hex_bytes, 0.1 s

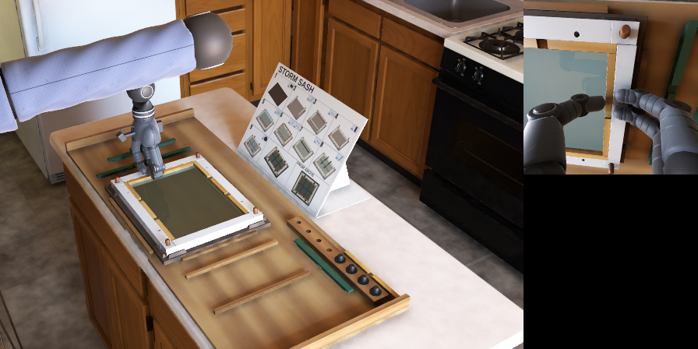R -306 1102 1702, 4 100 -5, -53 6 84, 13, tips 0 -20 159, 15 15 159, -15 15 159. Base. Camera 1150, 0 54 84, 100 -1 0

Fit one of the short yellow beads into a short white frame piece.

800800800800800800DF280080080080080C80280080D803800800800
